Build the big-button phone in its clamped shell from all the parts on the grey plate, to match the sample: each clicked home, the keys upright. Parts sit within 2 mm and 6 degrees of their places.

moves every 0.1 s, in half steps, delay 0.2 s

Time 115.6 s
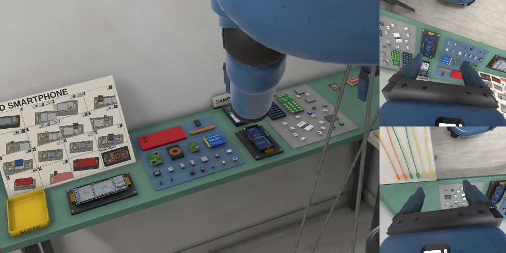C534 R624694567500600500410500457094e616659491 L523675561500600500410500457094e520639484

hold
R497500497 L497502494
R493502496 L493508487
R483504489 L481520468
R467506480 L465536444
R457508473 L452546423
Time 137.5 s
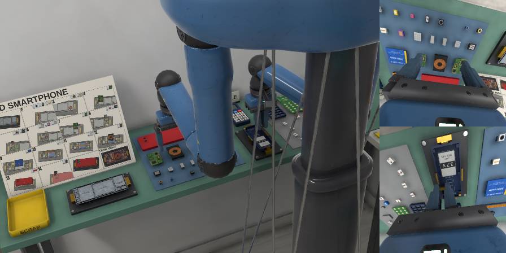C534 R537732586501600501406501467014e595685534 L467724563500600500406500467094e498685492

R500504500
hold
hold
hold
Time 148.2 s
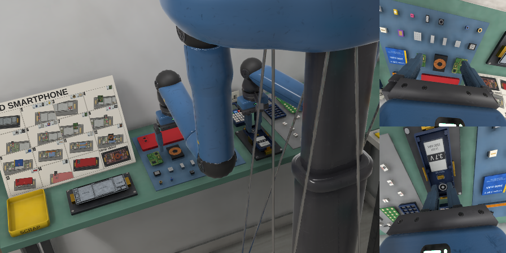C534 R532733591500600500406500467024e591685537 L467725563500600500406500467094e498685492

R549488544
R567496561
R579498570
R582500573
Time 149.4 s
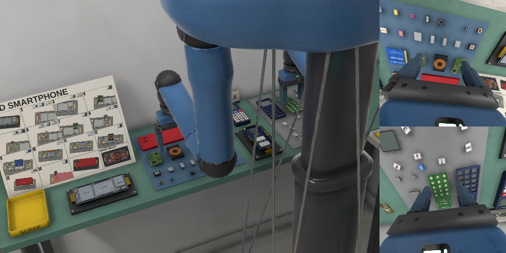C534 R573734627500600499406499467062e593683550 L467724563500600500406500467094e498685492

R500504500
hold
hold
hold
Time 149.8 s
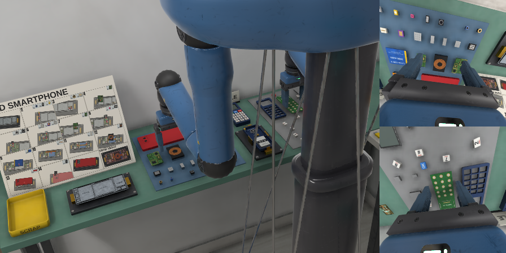C534 R574736628500600500406500467062e593683551 L467724563500600500406500467094e498685492

R499510499
R498520496
R500520497
R500514500
hold
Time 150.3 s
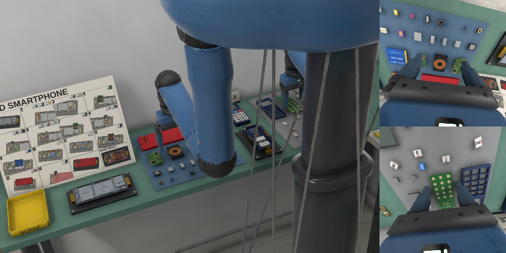C534 R574739628500600500406500467062e593683550 L467724563500600500406500467094e498685492

hold
R500500500500500500460
R500500500500500500460
R500498500500500500460
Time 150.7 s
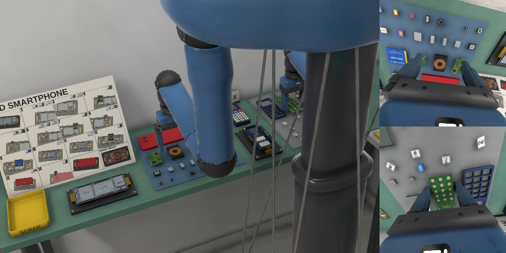C534 R574741628500600500406500467062e593683550 L467724563500600500406500467094e498685492

R500498500500500500460
R500500500500500500490
R500500500500500500490
R500500500500500500490
hold
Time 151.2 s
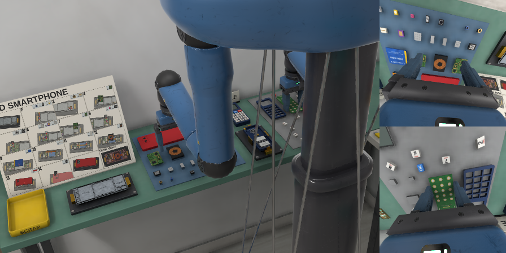C534 R574741628500600500406500467051e593683550 L467724563500600500406500467094e498685492

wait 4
R500478500
R498458496
R490450485
R479454469
R463468446
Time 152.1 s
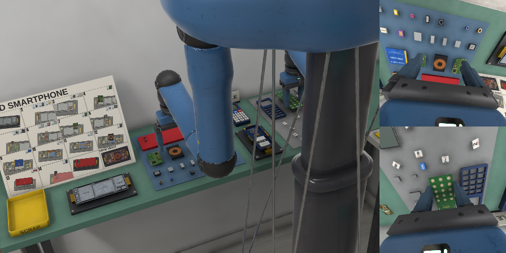C534 R573735627500600500406500467051e593683550 L467724563500600500406500467094e498685492

R447484422
R438492408
R435498403
R435500403
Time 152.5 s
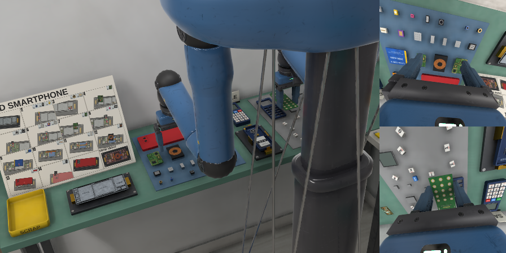C534 R564729613501600500406501467051e594685543 L467724563500600500406500467094e498685492

R435502403
R434504404
R436508405
R444516416
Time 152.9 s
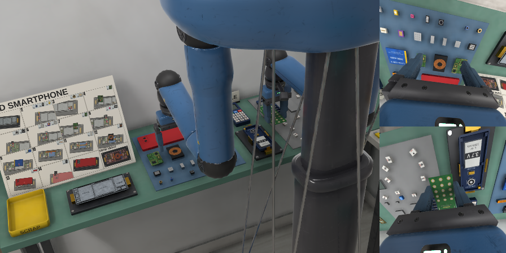C534 R550729592501600500406501467051e598685531 L467724563500600500406500467094e498685492

R456522433
R472522460
R487520482
hold
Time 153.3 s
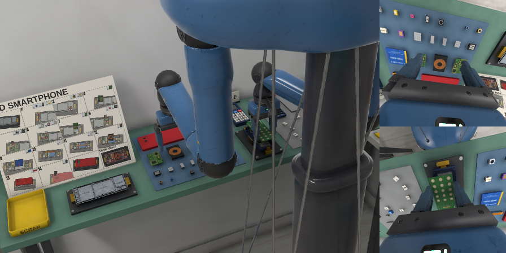C534 R539732575501600500406501467051e602685528 L467724563500600500406500467094e498685492

R499502499
hold
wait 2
R500502500
R500506500
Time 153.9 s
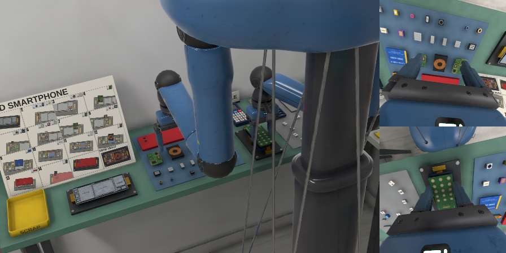C534 R538734574500600500406500467051e602685528 L467724563500600500406500467094e498685492

R500506500
R500506500
R500506500
R500506500
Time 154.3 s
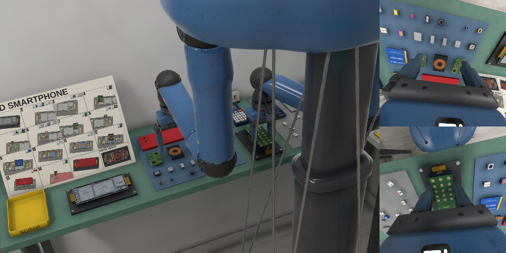C534 R538735574500600500406500467051e603685528 L467724563500600500406500467094e498685492

hold
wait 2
R500502500500500500514
R500502500500500500506
hold
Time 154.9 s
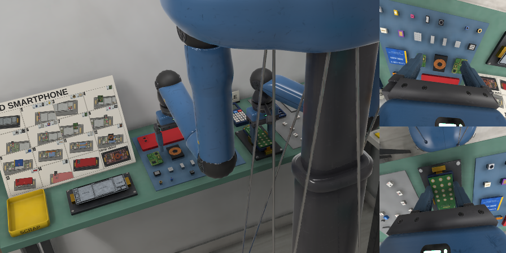C534 R538736574500600500406500467051e603685528 L467724563500600500406500467094e498685492

hold
R499500499
R499494499
R503488503
R510490521
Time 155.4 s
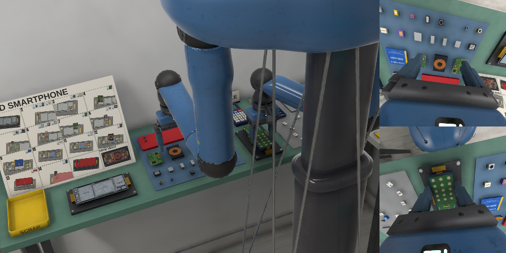C534 R538736574500600500406500467057e603685528 L467724563500600500406500467094e498685492

R519496538
R524500545
R524502542
R513506527
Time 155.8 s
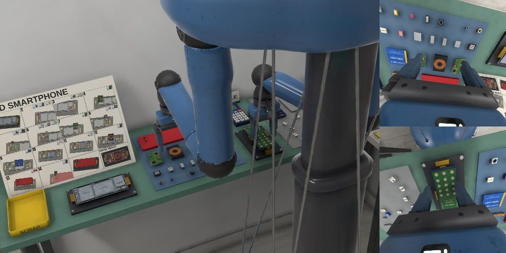C534 R540734578500600500406500467057e602685528 L467724563500600500406500467094e498685492

R503510508
R500512500
R501510499
hold
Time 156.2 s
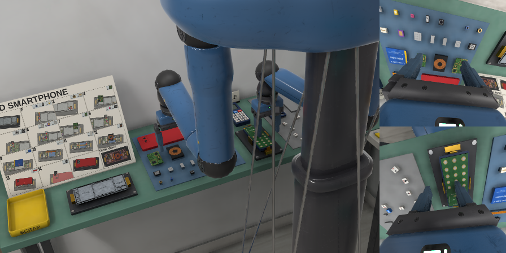C534 R543735584500600500406500467057e600685529 L467724563500600500406500467094e498685492

R501508499
hold
hold
hold
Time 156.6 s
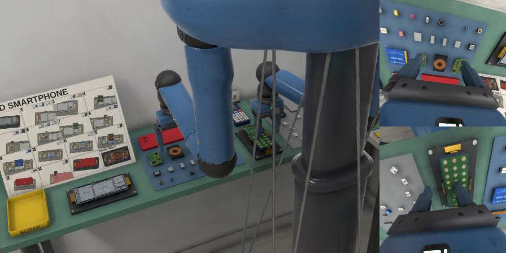C534 R543736584499600500406499467057e601685529 L467724563500600500406500467094e498685492

R501494499
R501480499
R504468501
R514468505500500500494
R541478515
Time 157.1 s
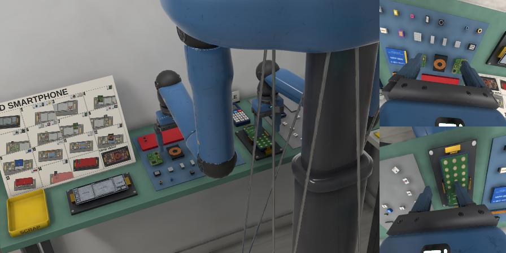C534 R543734584500600500406500467057e600685529 L467725563500600500406500467094e498685492

R570488525500502500500
R596494536501504499500
R614498543501504499500
R623500545501504499500
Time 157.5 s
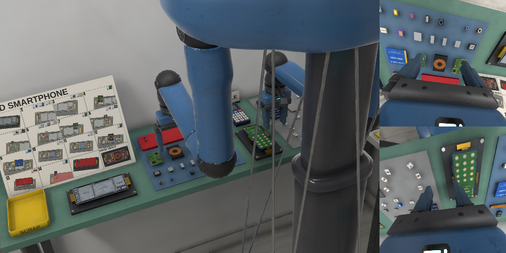C534 R552729587499600500406499467051e602685527 L467724563500600500406500467094e498685492

R623502545500504497500
R621504547500504497500
R620510545501504499500
R606520540
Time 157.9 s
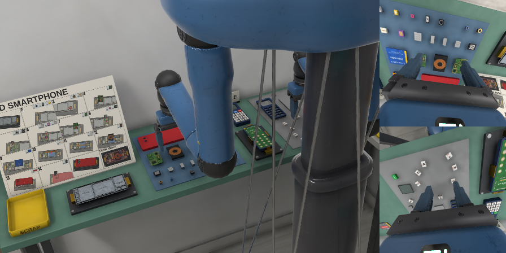C534 R578729597499600500405499470051e601685522 L467724563500600500406500467094e498685492

R586528532500502497500
R553530520
R524526509
R509514503
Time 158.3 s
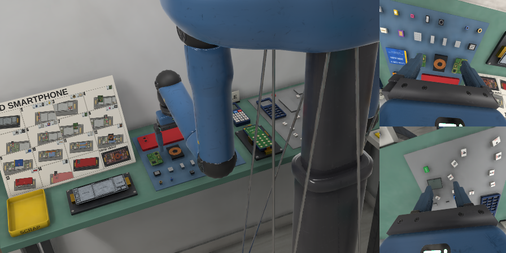C534 R601733606499600499404499472051e598685527 L467724563500600500406500467094e498685492

R501504501501502499500
R500500500
hold
hold
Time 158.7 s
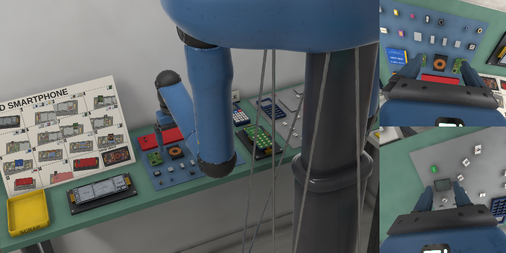C534 R604736607500600500404500473051e598685528 L467724563500600500406500467094e498685492

hold
R499514501
R499526501
R500524500
R500514500
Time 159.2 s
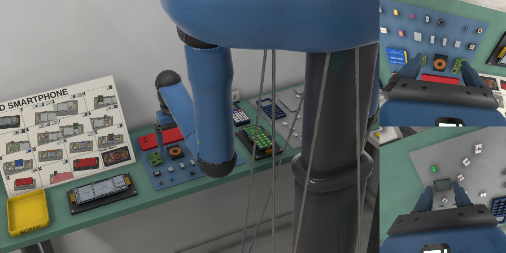C534 R604738607500600500404500473051e598685528 L467724563500600500406500467094e498685492

R500508500
hold
hold
R501498499500498500460
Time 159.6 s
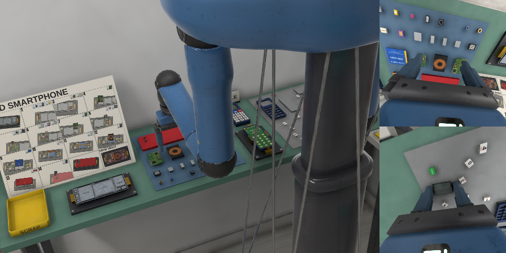C534 R604741607500600500404500473051e598685528 L467724563500600500406500467094e498685492

R501498499500498500460
R500500500500500500460
hold
R500500500500500500460
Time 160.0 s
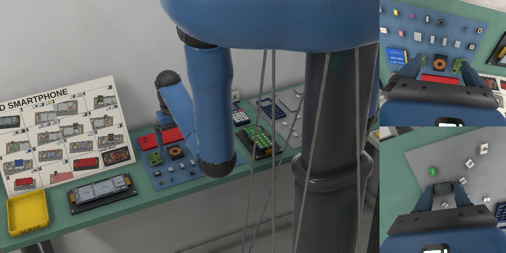C534 R604741607500600500404500472051e598685527 L467724563500600500406500467094e498685492

hold
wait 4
R500478500
R497454500
R484448496
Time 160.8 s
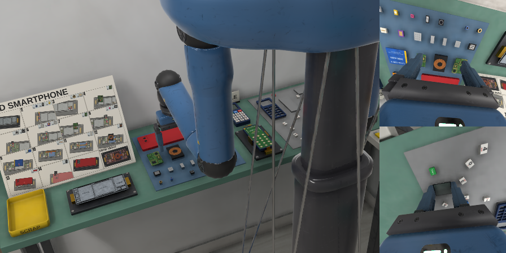C534 R604741607500600500404500473041e598685527 L467724563500600500406500467094e498685492

R466452492
R439466486
R413482481500498500500
R398492477500496500500
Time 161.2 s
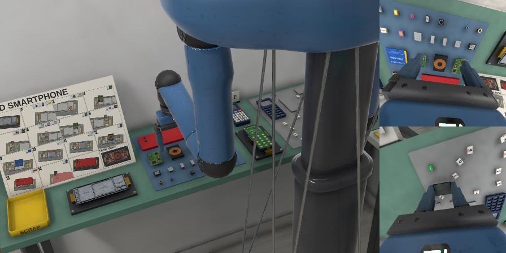C534 R600731606500600500404500473041e598685527 L467724563500600500406500467094e498685492

R392498474
R392500474500498503500
R392500477500496503500
R392502477
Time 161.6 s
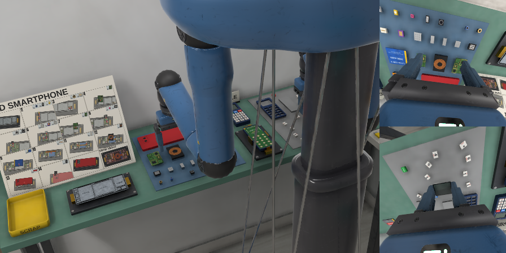C534 R579728601501600500404501471041e600685526 L467724563500600500406500467094e498685492

R391502476499498501500
R391502476499498501500
R395506477499496501500
R406514480
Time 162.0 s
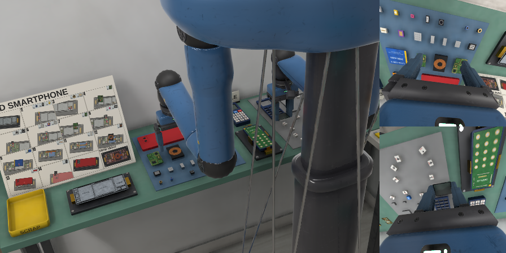C534 R555729596501600501405501469041e598685531 L467724563500600500406500467094e498685492

R425520483
R454522490
R480518495
R494510497
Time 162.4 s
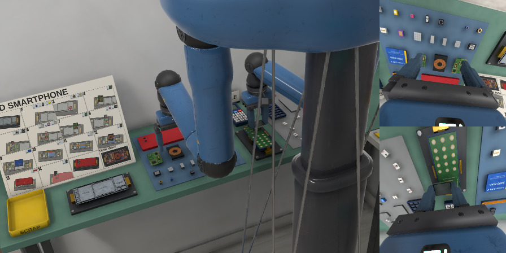C534 R535731591501600500406501467041e592685537 L467724563500600500406500467094e498685492

R500504500
hold
hold
hold
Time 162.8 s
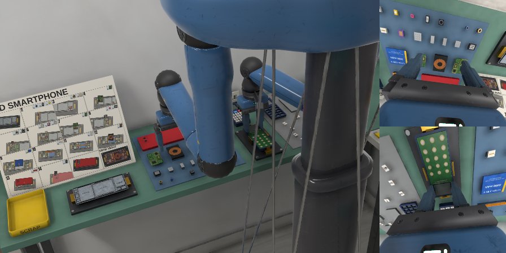C534 R532734591500600500406500467041e591685538 L467724563500600500406500467094e498685492

R500496500500498500500
R500494500
R499500501
R500506500
R500510500
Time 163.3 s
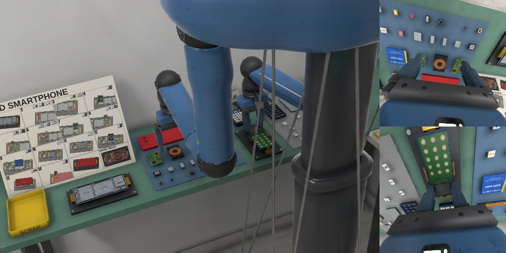C534 R532733591500600500406500466041e591685538 L467724563500600500406500467094e498685492

R500512500
R500508500
hold
hold
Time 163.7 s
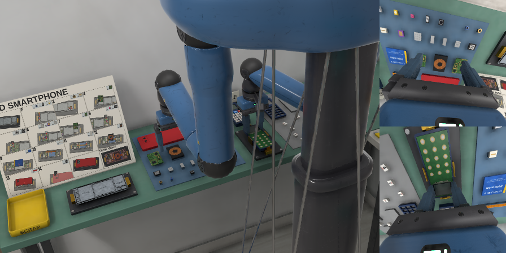C534 R532735591500600500406500466041e591685538 L467724563500600500406500467094e498685492

R499504501
R499502501500500500514
R499500501500500500506
hold
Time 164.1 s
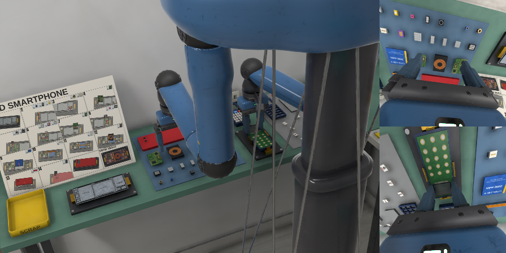C534 R532735591500600500406500466041e591685538 L467724563500600500406500467094e498685492

hold
R500500500
hold
hold
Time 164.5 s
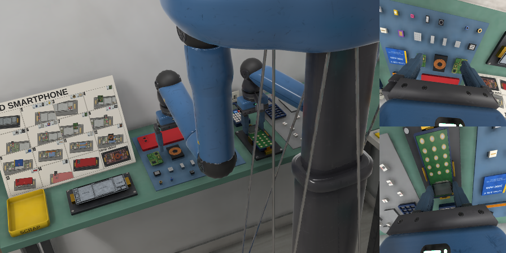C534 R532735591500600500406500466047e591685538 L467725563500600500406500467094e498685492

hold
R500488500
R501478501
R504474504
R509474511500500500520
R526480536
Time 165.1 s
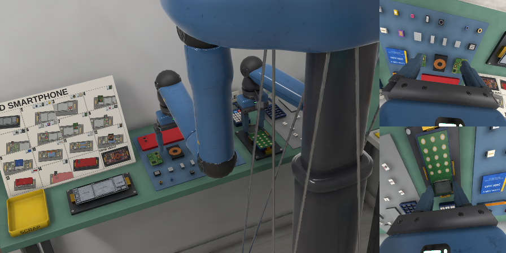C534 R532733591500600500406500466047e591685538 L467724563500600500406500467094e498685492

R550490564
R569500588
R579508600
R573518594
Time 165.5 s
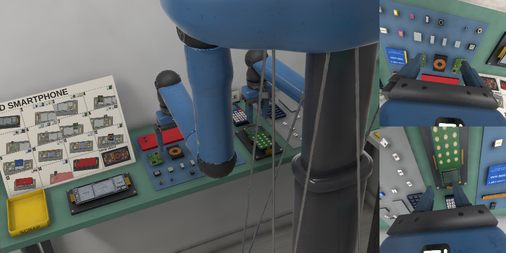C534 R538729599500600500406500466049e590685540 L467724563500600500406500467094e498685492

R560526576
R536526546
R516520518
R504512504
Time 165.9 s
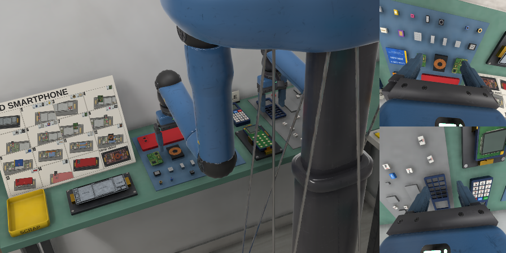C534 R554732619500600499406499466067e590683548 L467724563500600500406500467094e498685492

hold
hold
hold
hold
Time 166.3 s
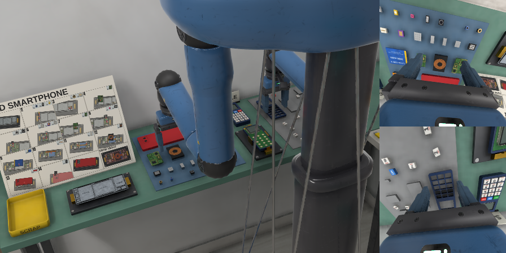C534 R556735621500600500406500466067e590683549 L467724563500600500406500467094e498685492

R500510500
R500520500
R500520500
R500516500
R500508500
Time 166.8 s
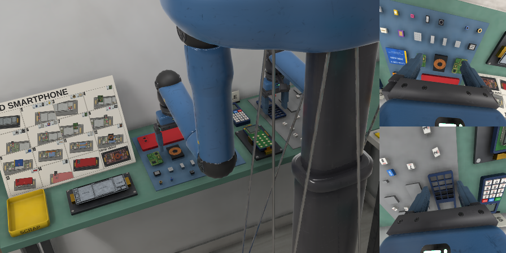C534 R556738621500600500406500466067e590683549 L467724563500600500406500467094e498685492

hold
R501500499500500500460
R500500500500500500460
R500500500500500500460
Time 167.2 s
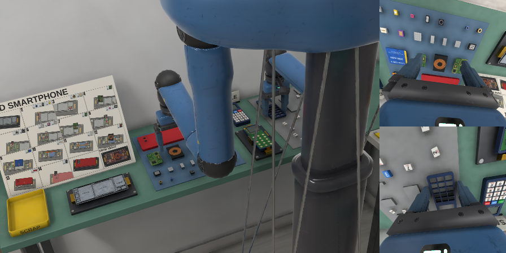C534 R556740621500600500406500466067e590683549 L467724563500600500406500467094e498685492

R500500500500500500460
R500500500500500500490
R500500500500500500490
R500500500500500500490
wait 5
R500480500
R500460497
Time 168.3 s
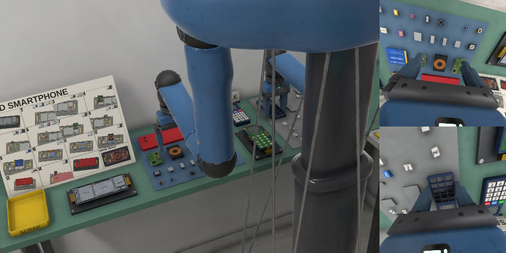C534 R556740621500600500406500466057e590683549 L467724563500600500406500467094e498685492

R495454485
R488458466
R476470438
R467482413
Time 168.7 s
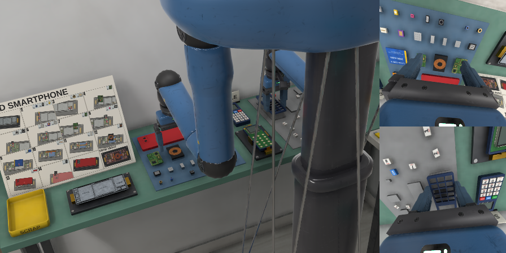C534 R555733620500600500406500466057e590683548 L467724563500600500406500467094e498685492

R462492400
R459498395
R459504392
R462508395
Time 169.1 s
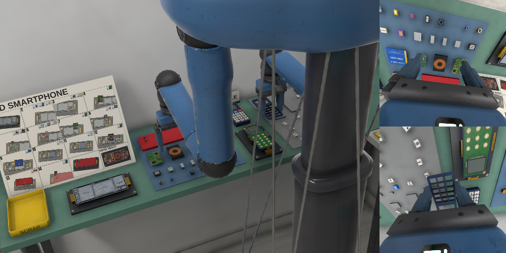C534 R549728603500600500406501466057e593685538 L467724563500600500406500467094e498685492

R467512410
R473516427
R483518454
R491516480
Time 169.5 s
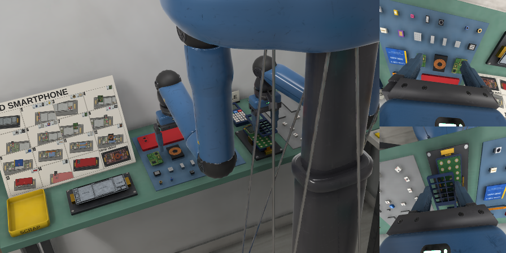C534 R540730580501600501406501466057e600685529 L467724563500600500406500467094e498685492

R497508494
R499502499
hold
hold
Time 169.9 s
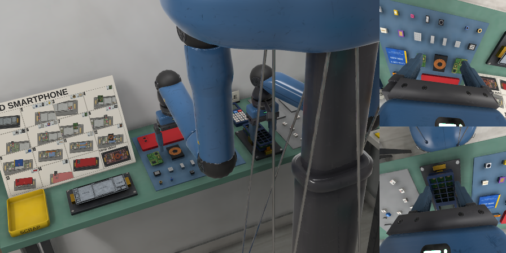C534 R538733574500600500406500466057e602685528 L467724563500600500406500467094e498685492

hold
R501502499
R501504499
R500506500
R500508500
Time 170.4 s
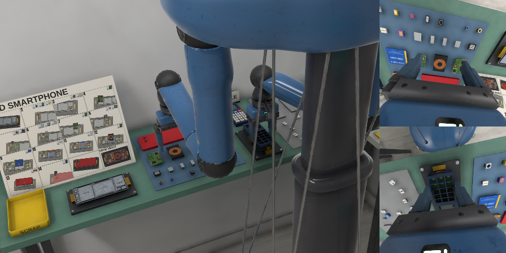C534 R538733574500600500406500466057e602685528 L467724563500600500406500467094e498685492

R500512500
R501514499
hold
R500508500
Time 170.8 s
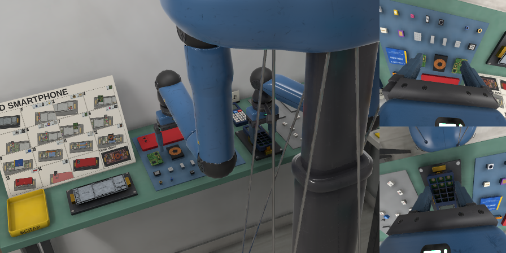C534 R538735574500600500406500466057e603685528 L467724563500600500406500467094e498685492

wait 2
R500504500
R500502500500500500514
R500500500500500500506
hold
